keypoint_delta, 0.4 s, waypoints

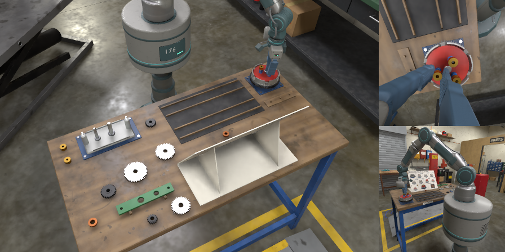R 342 997 1156, -1 100 0, 5 0 100, 18. Base. Camera 1084, -1 77 64, 100 1 0

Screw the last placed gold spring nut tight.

R506501496489499526518499474
